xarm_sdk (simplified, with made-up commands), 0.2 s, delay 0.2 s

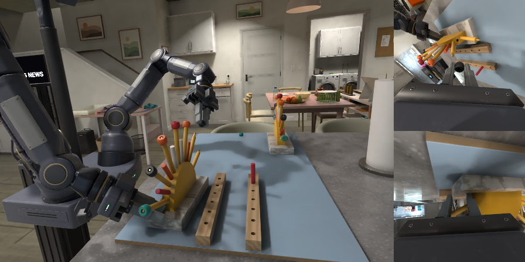R 449 -303 55, 80 27 -54, -31 95 1, 30. L 492 -1 195, 9 -76 -64, 55 58 -60, 20. Base. Camera 669 -749 361, -25 94 -25, 97 24 -7
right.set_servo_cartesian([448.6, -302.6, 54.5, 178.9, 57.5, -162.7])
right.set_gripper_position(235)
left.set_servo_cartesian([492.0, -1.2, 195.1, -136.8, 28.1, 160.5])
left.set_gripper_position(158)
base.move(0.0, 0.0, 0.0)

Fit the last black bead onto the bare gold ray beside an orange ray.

right.set_servo_cartesian([447.1, -303.5, 41.6, 180.1, 55.1, -161.7])
right.set_gripper_position(236)
left.set_servo_cartesian([478.7, -28.6, 186.8, -132.9, 28.6, 162.6])
left.set_gripper_position(0)
base.move(0.0, -0.1, 0.0)
